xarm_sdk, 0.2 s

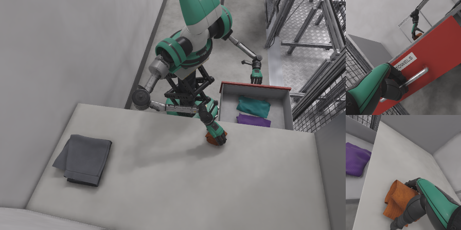R 488 -270 857, -1 0 -100, 100 9 -1, 96, tips 15 -12 123, 21 105 124, 4 106 125, -13 106 122, -28 104 102. L 394 281 721, 37 -52 -77, -44 63 -64, 0, tips 15 -39 124, 22 -52 124, 4 -50 125, -13 -54 122, -29 -54 110. Base. Camera 709 -722 1950, -40 29 -87, 68 72 -8
right.set_servo_cartesian([488.2, -270.4, 856.7, -179.6, -0.1, 95.2])
right.set_gripper_position(850)
right.move_thumb(14.8, -12.3, 122.9)
right.move_index(21.0, 105.4, 124.3)
right.move_middle(4.2, 106.3, 125.5)
right.move_ring(-12.9, 106.5, 121.5)
right.move_little(-28.1, 104.2, 102.3)
left.set_servo_cartesian([394.4, 281.1, 721.4, -140.3, 0.3, -145.2])
left.set_gripper_position(0)
left.move_thumb(15.1, -39.4, 123.5)
left.move_index(21.5, -51.8, 124.4)
left.move_middle(4.1, -50.1, 124.8)
left.move_ring(-13.3, -53.6, 121.7)
left.move_little(-28.8, -54.2, 109.6)
base.move(0.0, 0.0, 0.0)

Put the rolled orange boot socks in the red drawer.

right.set_servo_cartesian([488.4, -270.4, 855.0, -179.6, -0.1, 95.2])
right.move_thumb(14.7, -12.5, 123.3)
right.move_middle(4.3, 106.5, 125.4)
right.move_ring(-12.8, 106.6, 121.5)
right.move_little(-28.0, 104.5, 102.4)
left.set_servo_cartesian([395.6, 282.8, 724.9, -140.1, -0.6, -144.6])
left.set_gripper_position(1)
left.move_thumb(17.0, -74.3, 104.6)
left.move_index(20.0, -39.9, 118.7)
left.move_middle(4.3, -48.5, 123.6)
left.move_ring(-13.5, -52.0, 121.0)
left.move_little(-26.0, -45.9, 106.6)
base.move(0.0, 0.1, 0.0)
